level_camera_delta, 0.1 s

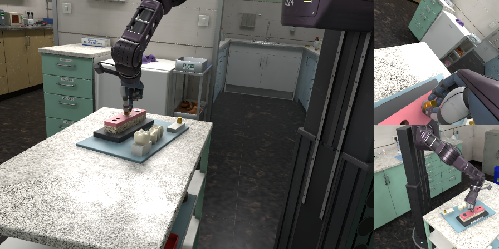R -161 280 922, 1 100 -2, -3 2 100, 8, tips 13 28 104, 20 49 105, 5 49 105, -9 36 47, -18 35 43. Base. Camera 360, 3 32 95, 100 -8 0

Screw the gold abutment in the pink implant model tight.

R499500500500499500492t501508498i499496499m500497499r500500500l500500500 B500500500
